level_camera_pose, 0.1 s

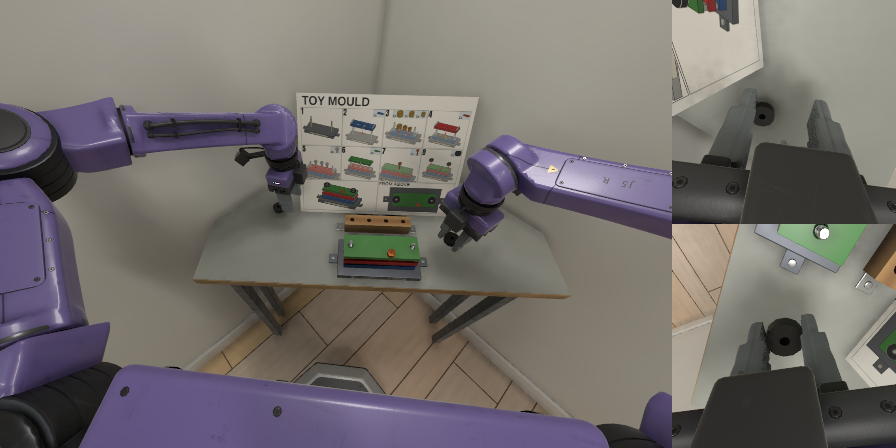R 252 492 296, 1 100 -1, -54 1 84, 30. L -112 514 425, 1 100 0, -25 0 -97, 47. Base. Camera 1422, 0 83 56, 100 0 0
R563623324501600499446501584030 L472629356501600500475500403047 B500500500

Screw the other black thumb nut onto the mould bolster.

R549622323501600500494500600020 L461636364501600500472501404047
